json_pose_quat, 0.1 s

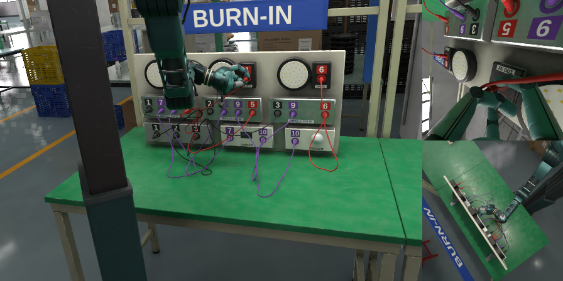R 487 384 324, 96 18 -19, -13 95 28, 21, tips 0 30 106, 11 6 146, -13 7 150. Base. Camera -152 -895 676, 32 87 -39, 93 -37 -7
{"arm": {"position": [0.487, 0.384, 0.324], "rotation": [0.617, 0.040, 0.771, 0.152], "gripper": 0.021, "thumb": [0.000, 0.030, 0.106], "index": [0.011, 0.006, 0.146], "middle": [-0.013, 0.007, 0.150]}, "base": [0.000, 0.000, 0.000]}

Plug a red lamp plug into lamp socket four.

{"arm": {"position": [0.489, 0.387, 0.322], "rotation": [0.630, 0.048, 0.754, 0.180], "gripper": 0.006, "index": [-0.007, -0.008, 0.132], "middle": [0.003, 0.001, 0.141]}}
